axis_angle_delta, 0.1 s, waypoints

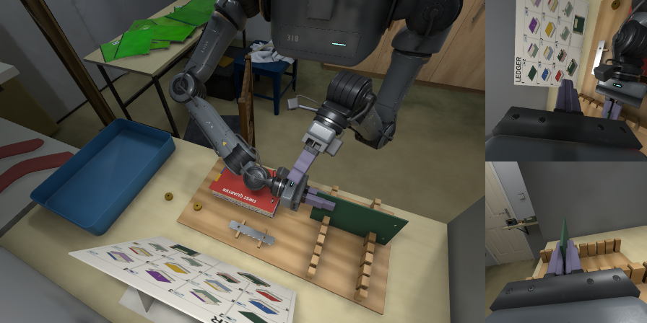R 442 170 123, -1 100 0, 100 1 0, 8. L 495 78 259, 72 -25 -65, -67 0 -74, 0. Base. Camera 817 141 704, -55 -33 -77, -43 90 -7

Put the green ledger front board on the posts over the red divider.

right position: 0.0 -1.8 4.8; rotation: -0.69 0.48 -0.54 0.3; gripper: 0.0
left position: 0.0 0.0 0.0; rotation: 0.29 0.39 0.88 0.3; gripper: 0.0
base: 0.0 0.0 0.0
